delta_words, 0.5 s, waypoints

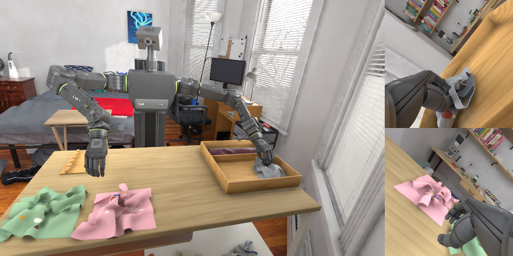R -293 427 590, 2 100 -6, 25 -7 -97, 32, tips 13 17 105, 18 62 105, 3 62 105, -11 62 103, -23 64 92. L 382 464 784, 25 93 -28, -23 34 91, 1, tips 13 -37 103, 18 -50 105, 5 -50 106, -11 -47 103, -25 -49 93. Base. Camera 499, 3 37 93, 100 -8 0

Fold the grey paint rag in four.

R right 0 tipaway 0 open 1t500501500i500500500m500500500r500500500l500500500 L left 1 down 5 away 2 cw 1 tipleft 2 open 47t500527502i500480500m498480499r500478499l502478498 B500500500
